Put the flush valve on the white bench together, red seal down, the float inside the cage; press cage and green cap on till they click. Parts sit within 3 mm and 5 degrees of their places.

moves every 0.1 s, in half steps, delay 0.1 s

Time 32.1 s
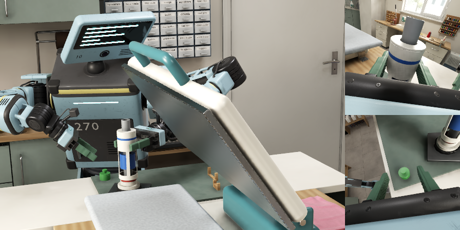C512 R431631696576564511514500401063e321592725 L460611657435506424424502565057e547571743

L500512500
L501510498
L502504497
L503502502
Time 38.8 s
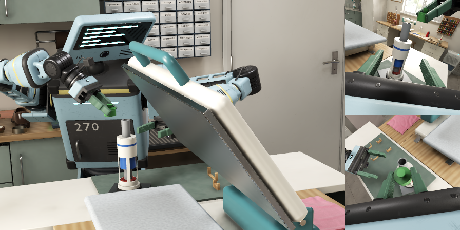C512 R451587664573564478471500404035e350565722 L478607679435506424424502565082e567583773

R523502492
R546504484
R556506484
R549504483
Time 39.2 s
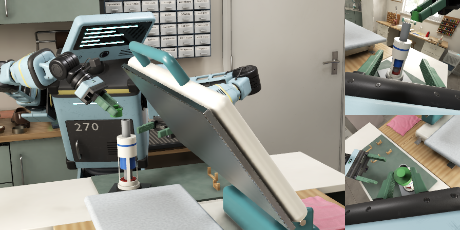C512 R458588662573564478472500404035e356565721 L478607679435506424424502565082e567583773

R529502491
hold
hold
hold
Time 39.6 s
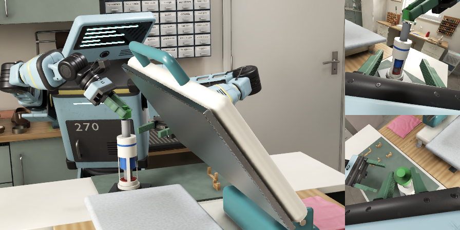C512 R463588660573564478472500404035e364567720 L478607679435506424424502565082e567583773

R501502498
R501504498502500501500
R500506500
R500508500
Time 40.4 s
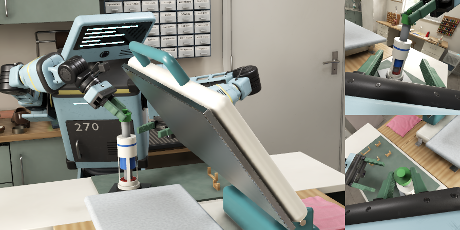C512 R463591660573565479472500404035e364568720 L478607679435506424424502565082e567583773

hold
hold
hold
R500508500
R500516500
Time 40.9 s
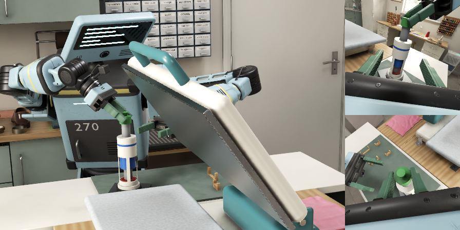C512 R463593660573565479472500404035e363569720 L478607679435506424424502565082e567583773

R500518500502500501500
R498516499500500503500
R500520500501500506500
R498524499
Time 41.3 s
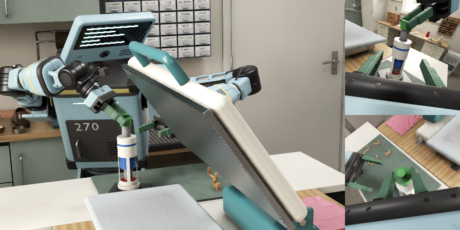C512 R463594660573564478471500404035e363570719 L478607679435506424424502565082e567583773

R498526499503500507500
R498528499
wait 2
R500518497502500504500
R500508497502500501500
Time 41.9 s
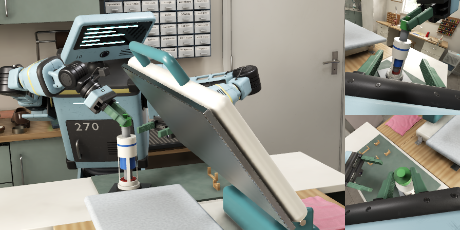C512 R463594660573564478471500404035e362570719 L478607679435506424424502565082e567583773

R501502498
R501496498
R500492500
R500490500
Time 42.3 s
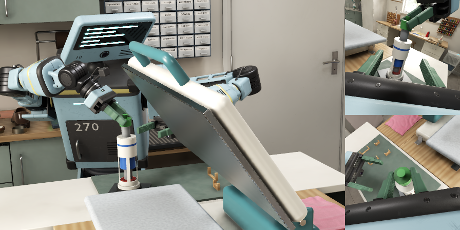C512 R463594660573565478471501404035e363570719 L478607679435506424424502565082e567583773

R500492500
hold
hold
hold
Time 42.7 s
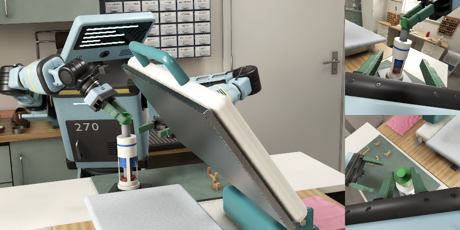C512 R463593660573565478471501404035e363569719 L478607679435506424424502565082e567583773

R500504500
R500508500
R500510500
hold
hold
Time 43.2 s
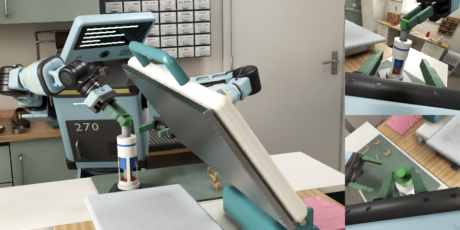C512 R463594660573565478471501404035e363569719 L478607679435506424424502565082e567583773

R499500502498500499527
hold
hold
hold
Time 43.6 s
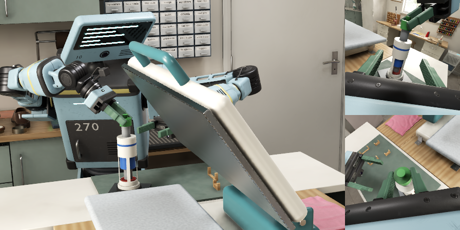C512 R463594660573564478471500404035e362569719 L479607679435506424424502565082e567583773

hold
hold
hold
hold
R477494505
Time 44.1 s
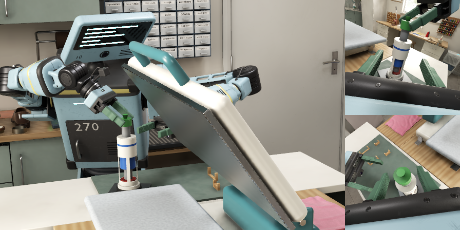C512 R463594660573564478471500404062e362569719 L478607679435506424424502565082e567583773

R452488512
R436480518
R430478522e430480516
R427474524e429478520
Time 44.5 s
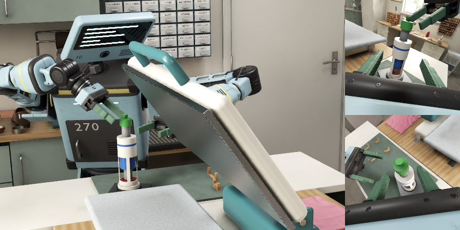C512 R454592662573564478471500404062e353568720 L478607679435506424424502565082e567583773

R429472523502498501500
R437474519
R451478514
R475490507
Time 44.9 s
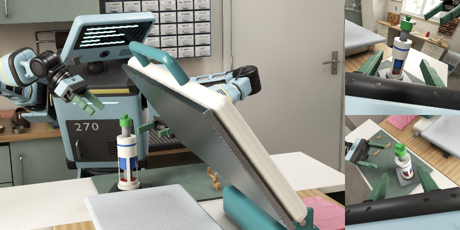C512 R438586667573564478471500404062e338564725 L478607679435506424424502565082e567583773

hold
R500500500
hold
hold
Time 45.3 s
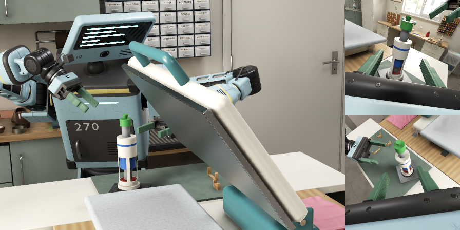C512 R435584668573565479472500404062e335564726 L479607679435506424424502565082e567583773

hold
hold
hold
hold
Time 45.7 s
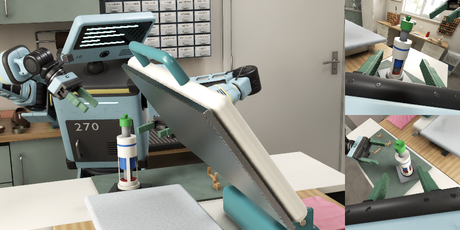C512 R435584668573565479472501404062e335564726 L478607679435506424424502565082e567583773

hold
hold
hold
hold
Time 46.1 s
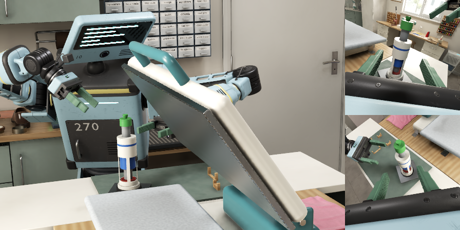C512 R435584668573565479472501404062e335564726 L478607679435506424424502565082e567583773

done
